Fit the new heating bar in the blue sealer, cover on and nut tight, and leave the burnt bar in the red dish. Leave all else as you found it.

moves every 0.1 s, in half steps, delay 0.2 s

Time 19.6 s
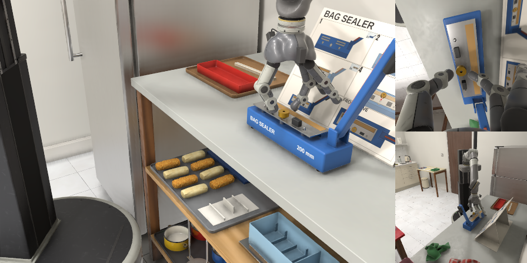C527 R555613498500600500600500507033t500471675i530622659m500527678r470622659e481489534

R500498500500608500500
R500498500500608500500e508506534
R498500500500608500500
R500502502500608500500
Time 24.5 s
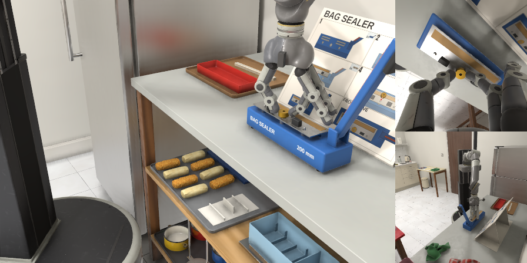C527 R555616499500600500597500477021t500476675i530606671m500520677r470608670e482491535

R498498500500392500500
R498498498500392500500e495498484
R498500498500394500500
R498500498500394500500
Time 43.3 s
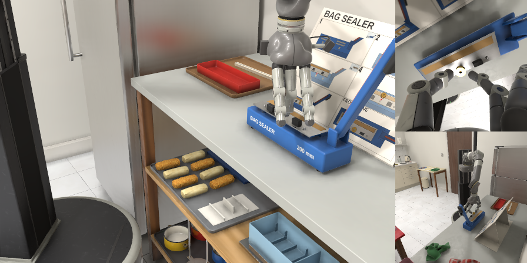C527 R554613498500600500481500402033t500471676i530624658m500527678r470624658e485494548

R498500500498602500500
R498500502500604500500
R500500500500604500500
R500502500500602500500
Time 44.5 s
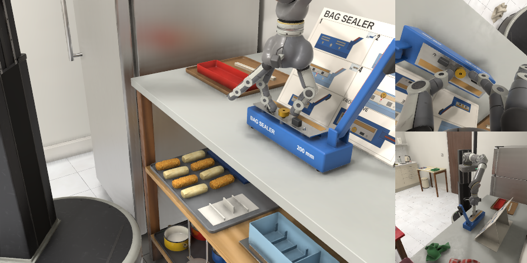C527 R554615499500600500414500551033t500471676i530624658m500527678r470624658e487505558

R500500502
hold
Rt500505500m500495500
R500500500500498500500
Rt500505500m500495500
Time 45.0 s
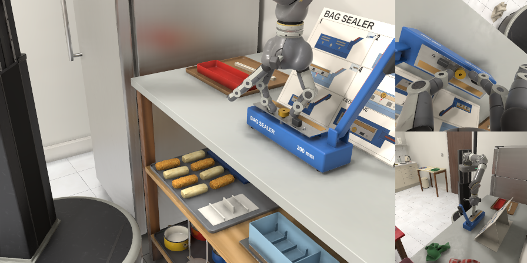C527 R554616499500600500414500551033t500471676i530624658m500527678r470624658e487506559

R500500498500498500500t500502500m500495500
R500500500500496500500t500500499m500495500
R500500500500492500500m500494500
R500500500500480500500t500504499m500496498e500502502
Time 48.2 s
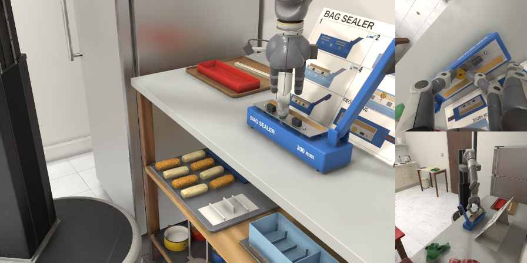C527 R554614499500600500506500600020t500477676i530608670m500520678r470608670e478489525

hold
R500488500500514500500
R500478500500532500500
R494474506500552500500
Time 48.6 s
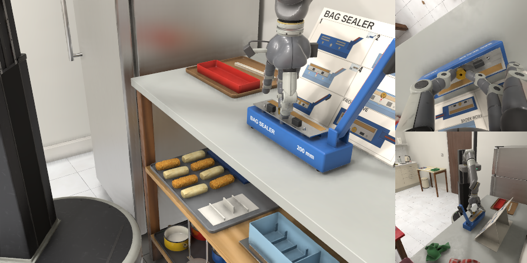C527 R554614499500600500503500600020t500477676i530608670m500520678r470608670e478488525

R485476511502572500500e503466526
R477486519500586500500
R469496526500594500500
R462502528500600500500
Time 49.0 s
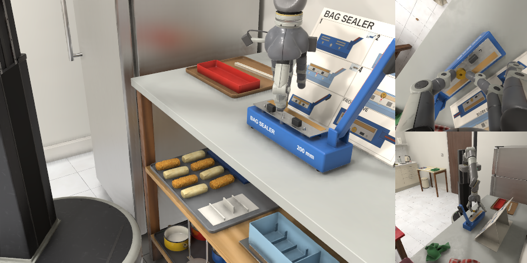C527 R552609500500600500547500588020t500477676i530608670m500520678r470608670e478481531

R460502528500602502500
R460502530500604502500
R460502532500606500500
R460502532500608500500
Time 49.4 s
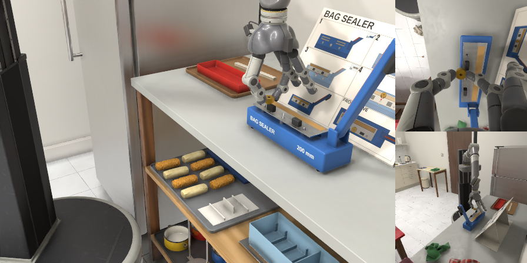C527 R544610507500600500596500529020t500477676i530608670m500520678r470608670e479473541

R460502530500608500500e503484562
R460502530500608500500e503488564
R460502532502608502500e501490562
R460504532500608500500
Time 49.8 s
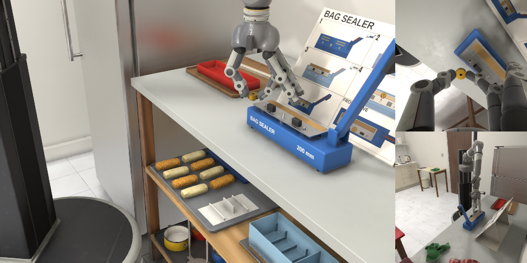C527 R535610514500600500585499448020t500477676i530608670m500520678r470608670e479469554

R462510530500608500500
R466526530500608500500
R470542528500608502500
R475558527500606502500
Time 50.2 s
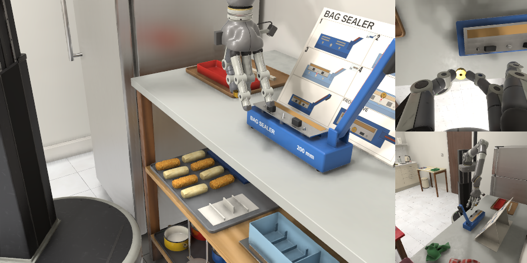C527 R527612521500600500517500401020t500477676i530608670m500520678r470608670e479470567

R479568525500604500500
R485568519500580498500
R491560512500546498500
R496544504500520500500
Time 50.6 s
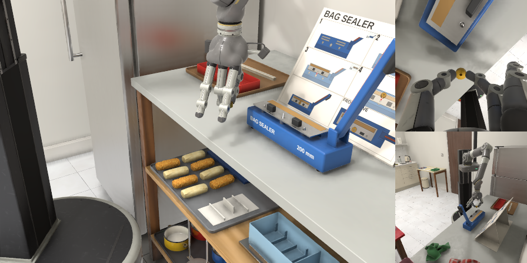C527 R521626526499600500441500420020t500477676i530608670m500520678r470608670e483483577

R498526502
R500510502
R500502500498500498500
hold
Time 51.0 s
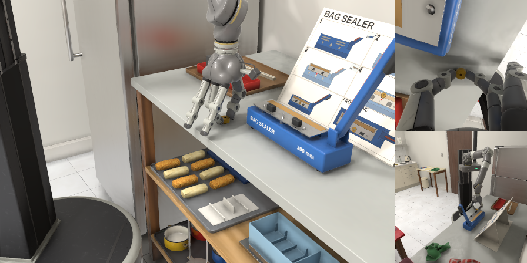C527 R521634527499600500429500429019t500477676i530608670m500520678r470608670e484488577

R500502500
R500500500
hold
hold
hold
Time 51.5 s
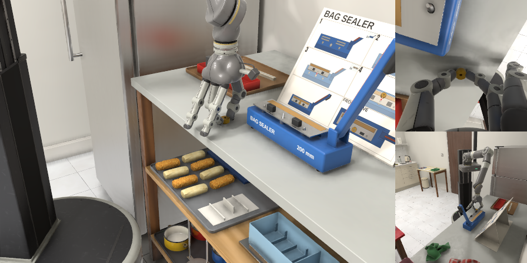C527 R521634527500600499429500429019t500477676i530608670m500520678r470608670e484488577

hold
R500500500500498500500
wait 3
R500500500500502500500t500505499m500491497
R500502500t500501500m500498500
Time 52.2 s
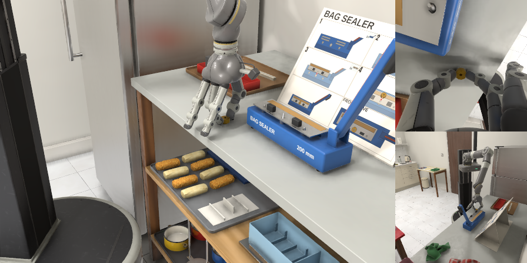C527 R521634527500600499430500429019t500477676i530608670m500520678r470608670e484487577

Rt500499500m500501500
Rt500498500m500502500
Rt500496500m500503500
R500502500t500495500i500503498m500505500r500503498
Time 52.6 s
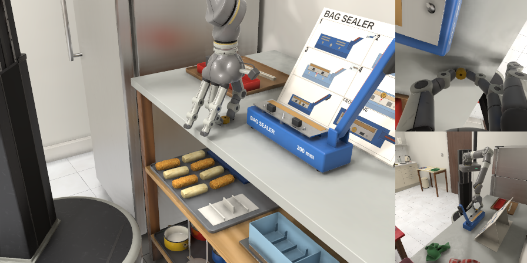C527 R521634527500600499429500429023t500475676i530608670m500522678r470608670e484488577

Rt500495500i500508494r500508494
Rt500495500i500511492r500511492
Rt500496500i500510492r500510492
Rt500496500i500506495r500506495
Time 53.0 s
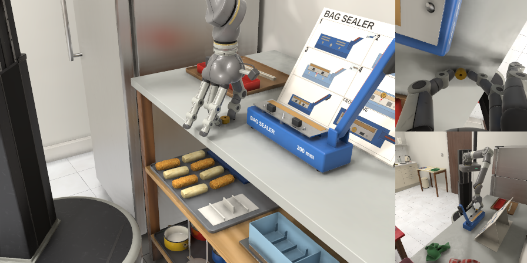C527 R521634527500600500429500429031t500471676i530613667m500526678r470613667e484488577

Ri500505496m500502500r500505496
Ri500505496r500505496
R500496500i500509492r500509492
R500484500t500502500i500506495m500496499r500506495
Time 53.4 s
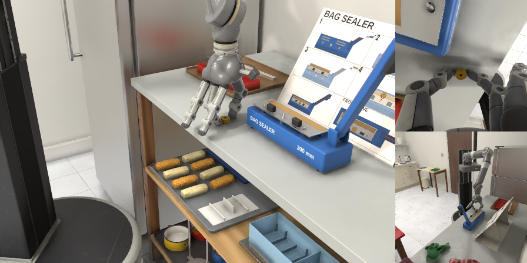C527 R521634527500600500429500429036t500468676i530618663m500527678r470618663e484488577

R500464500t500506499i500501499m500490498r500501499
R500440500t500501500i500503497m500500501r500503497
R506422494502502500500t500501500m500504501
R523414477502506500500m500505501
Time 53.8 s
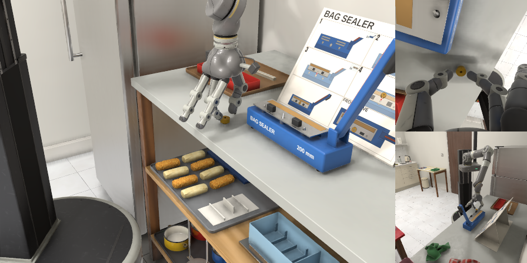C527 R521626527501600499429500429028t500471675i530622659m500522677r470622659e482481579

R544424454500508502500
R566454435500512502500
R578482422500514502500
R583492416500514500500
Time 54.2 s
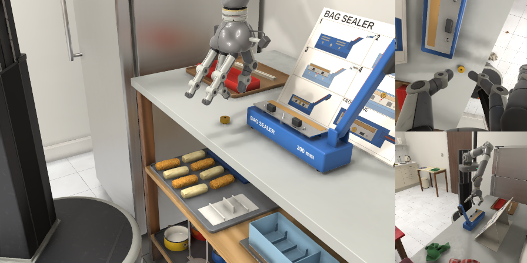C527 R530611519501600500425500434033t500470675i530625657m500527678r470625657e481477576

R580492420500516498500
R576492424500516498500
R574496430500514498500
R566500435500510498500
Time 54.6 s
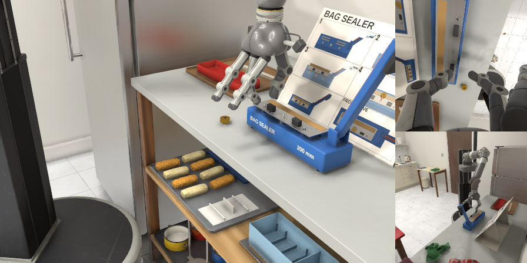C527 R548609501499600500417499444033t500470675i530625657m500527678r470625657e486491561

R555502445500510498500
R538508464
R519518483500502496500
R508514492
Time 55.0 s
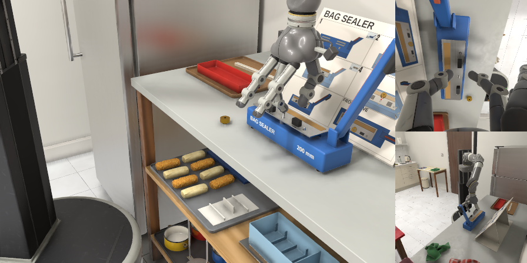C527 R560609489499600500414499450033t500470675i530625657m500527678r470625657e485506544

hold
hold
hold
R500504502t500502501m500496500
